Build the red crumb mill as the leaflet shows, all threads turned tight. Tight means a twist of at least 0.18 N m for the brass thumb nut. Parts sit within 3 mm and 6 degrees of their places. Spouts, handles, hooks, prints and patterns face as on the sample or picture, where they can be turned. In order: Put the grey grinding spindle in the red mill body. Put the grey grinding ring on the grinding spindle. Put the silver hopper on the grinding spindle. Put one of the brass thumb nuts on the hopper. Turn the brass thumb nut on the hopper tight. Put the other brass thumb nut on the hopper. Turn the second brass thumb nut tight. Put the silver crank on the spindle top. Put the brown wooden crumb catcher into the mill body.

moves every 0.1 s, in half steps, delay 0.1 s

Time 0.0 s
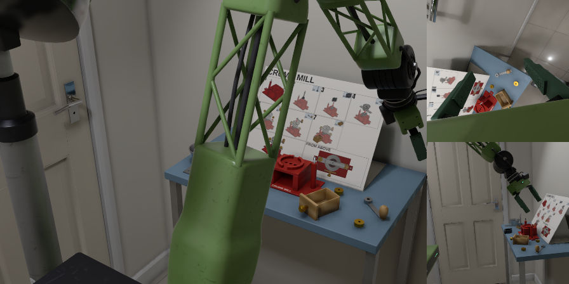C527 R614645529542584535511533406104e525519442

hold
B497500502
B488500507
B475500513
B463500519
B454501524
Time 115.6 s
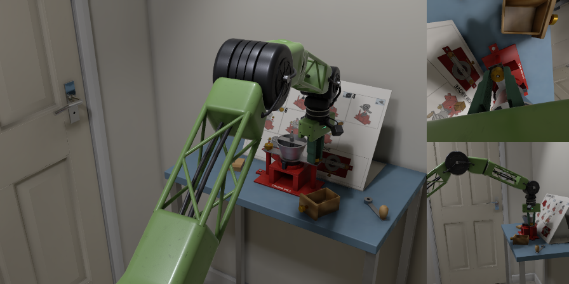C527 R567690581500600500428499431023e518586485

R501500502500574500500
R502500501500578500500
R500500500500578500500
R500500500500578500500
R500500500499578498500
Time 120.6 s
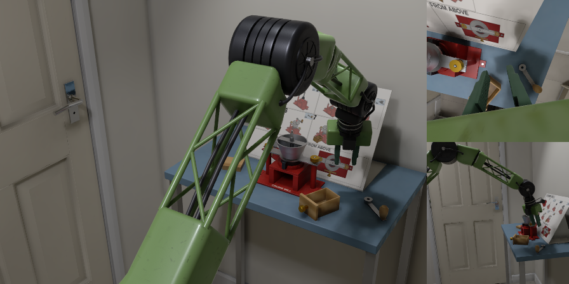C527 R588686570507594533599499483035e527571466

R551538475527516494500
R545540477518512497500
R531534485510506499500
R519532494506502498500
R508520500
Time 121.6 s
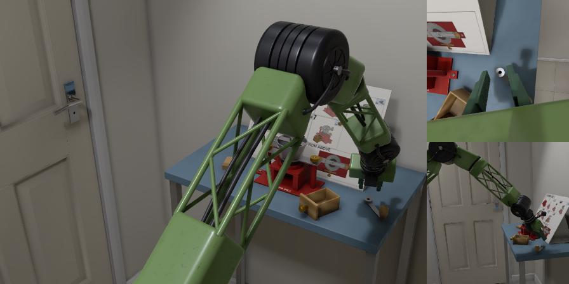C527 R603699563516584552596500471035e536573461

R502528508
R503542510
R503546512
R503540510
R502528506
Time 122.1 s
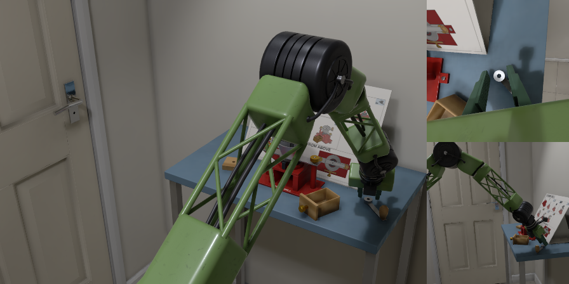C527 R603709565516584552596500471035e539578464

R501512502
hold
hold
R501500502498500501477
hold
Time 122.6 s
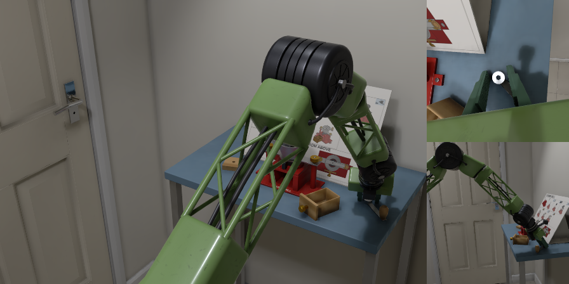C527 R603711566516584552596500471035e540580466

hold
hold
hold
hold
R498486501
R492470502
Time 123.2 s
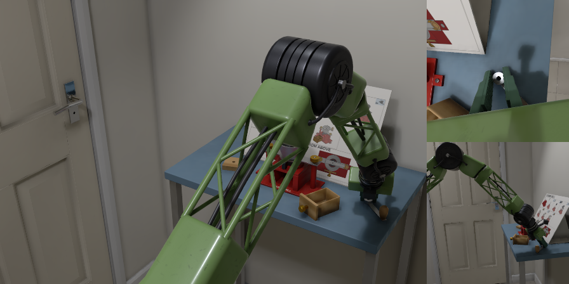C527 R603711566516584552596500471020e540581466

R480452510500496500500
R466440520500490500500
R448434529500480500500
R437432535500470500500
R432434538500466500500
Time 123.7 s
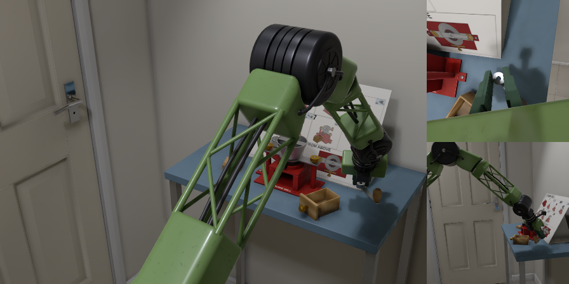C527 R596698570512584553598500479020e533574464

R429438541500466500500
R425440542501466502500
R426442540501464502500
R424444541500464500500
R424444541502466499500
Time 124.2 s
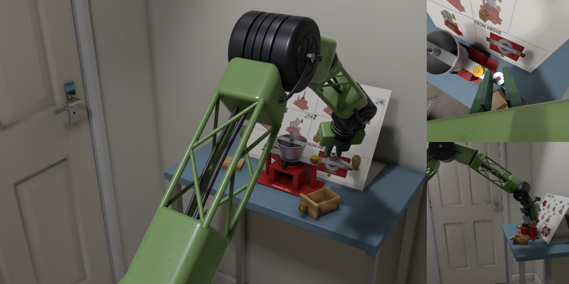C527 R576681581494584554599500511020e524568465

R423446543502466501500
R425450542501468502500
R432458538500476500500
R440466532500486500500
R460486522
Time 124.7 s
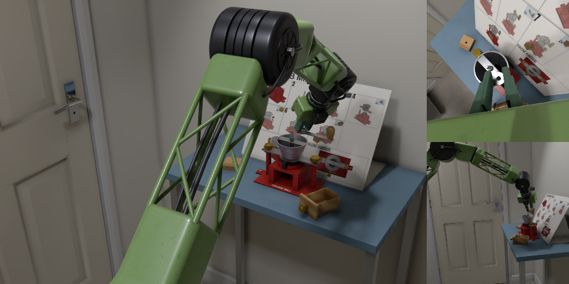C527 R556667592479584550592500540020e516567469

R479504512500498500500
R493508506
hold
R500500500
hold
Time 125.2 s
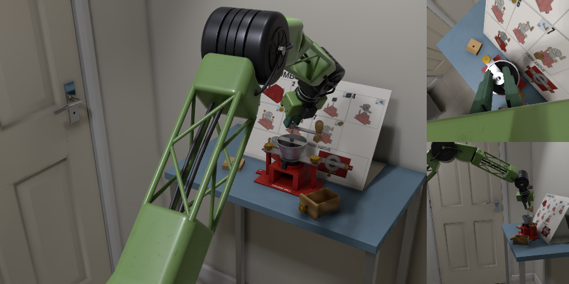C527 R550666596477584550591500542020e514568471

hold
R500504500501500502500
R500506500501500504500
R500510500501502504500
R500510500
R500510500
R500510500
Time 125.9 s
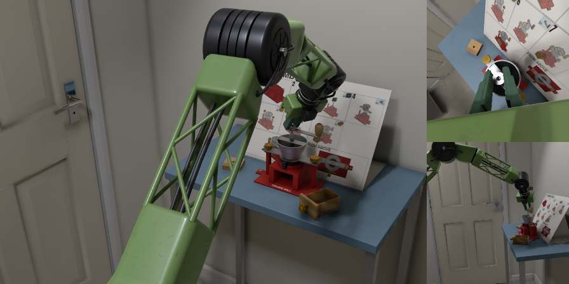C527 R550668596476583550591501542020e514569471

R500512500
R500512500
R502510499
R500510500
R500510500
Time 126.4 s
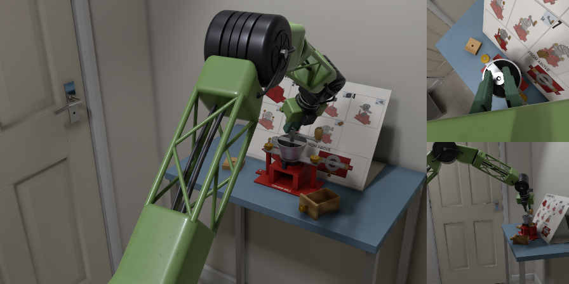C527 R550671596476583550591501542020e515570472

R500510500
R500508500
R500510500
hold
hold
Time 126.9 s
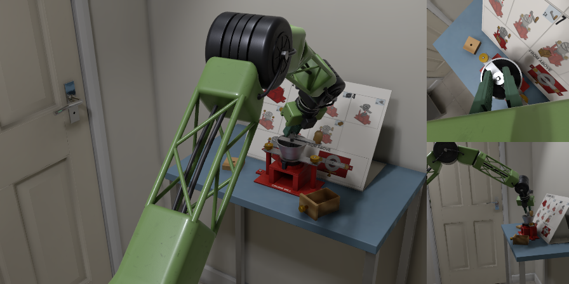C527 R550673596476583550591501542020e515570473

hold
R500500500
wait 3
R500500500500500500511
hold
hold
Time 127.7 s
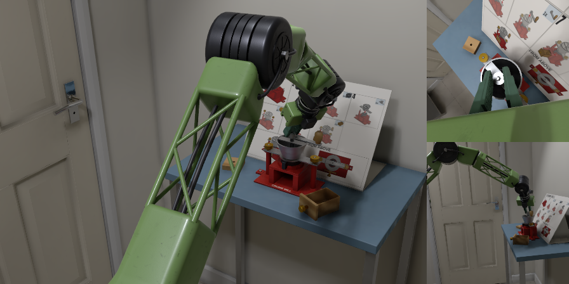C527 R550673596476583550591501542023e515570473

hold
R501496498
R505486488
R509476474499496496500
R510470455497488488500
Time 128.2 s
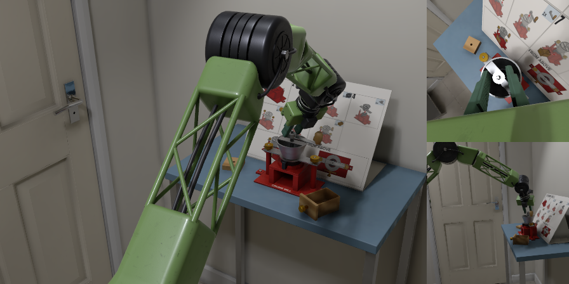C527 R550672595476583550591501542031e515569472

R509476443494480481500
R506492442492472471500
R504510449488468464500
R502518456487466462500
R502520456487466462500
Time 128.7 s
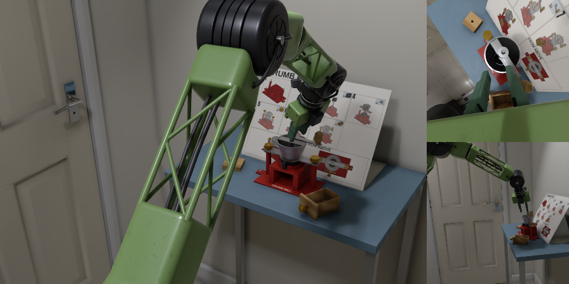C527 R552668581485590541579486560031e511561464

R505522459487466462500
R501520460487466462500
R502522462487466462500
R502522464487466462500
R502524464487466462500
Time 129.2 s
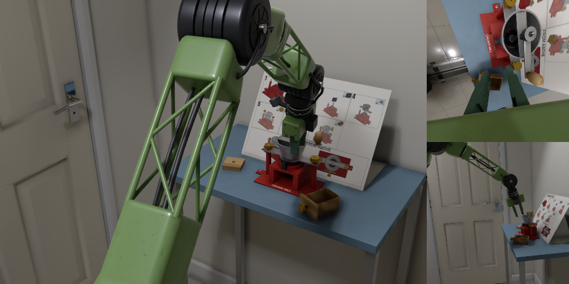C527 R553674570507595529547471584031e504556462

R501522466489466462500
R503522468489466462500
R504522470488468464500
R501520473489472468500
R502518477491474469500
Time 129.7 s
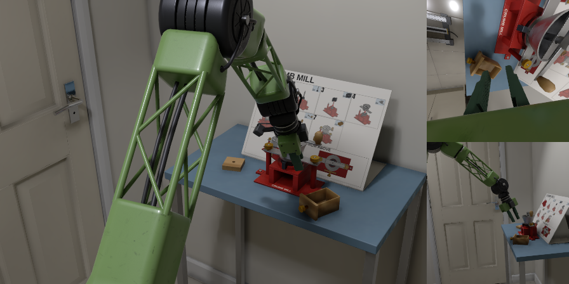C527 R554681560532591525506471596031e497552460

R502516479492476471500
R501516481490476474500
R501514483491478476500
R501514483493480477500
R501514483493478477500
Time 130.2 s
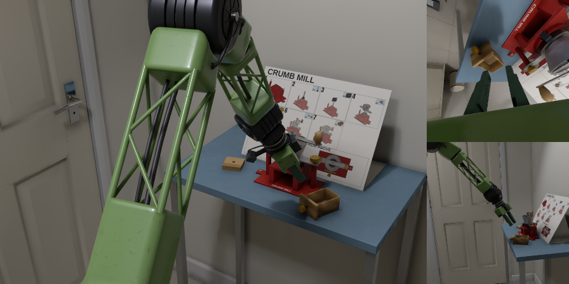C527 R554685555549583527478481596031e493551461

R501516483491478477500
R499518482491480477500
R499522482493480477500
R498526480494482481500
R499530482496486485500
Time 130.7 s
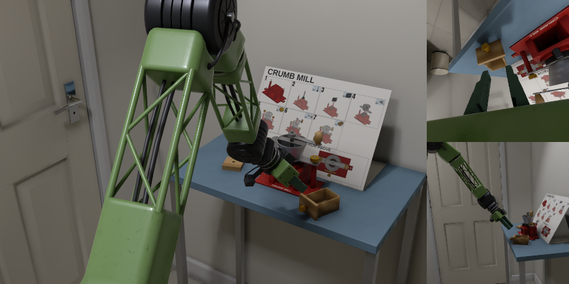C527 R554690550560573533456495590031e492552463

R501530487
R503524495499498496500
hold
R500504500
hold
